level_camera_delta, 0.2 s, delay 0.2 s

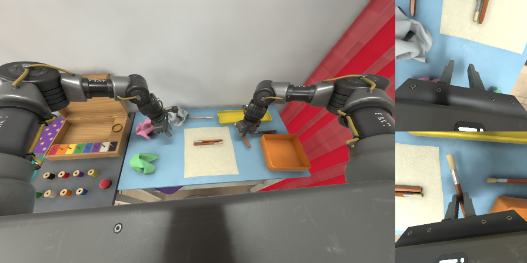R 255 632 391, 0 100 0, 94 0 35, 13. L -149 588 381, 22 97 1, 6 0 -100, 33. Base. Head -5 57. Camera 688, 0 84 54, 100 0 0

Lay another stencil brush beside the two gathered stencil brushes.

R458501489499467500497 L500500500 B500500500 E501500
